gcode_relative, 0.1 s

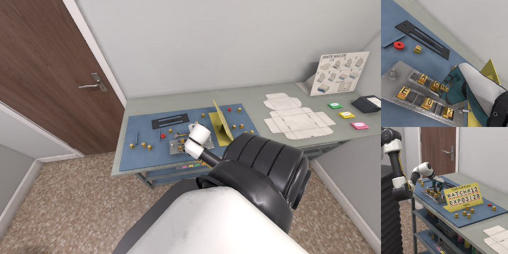R 314 -354 913, 1 -1 -100, 78 -63 1, 4, tips 15 32 124, 16 58 125, 6 45 63, -10 43 56, -22 42 51. Base. Head -46 53. Camera 41 -58 1548, 42 -43 -80, -72 -70 0

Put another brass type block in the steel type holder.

G91 G1 X-0.7 Y0.2 Z-2.4 A0.0 B0.0 C0.0 S0.0
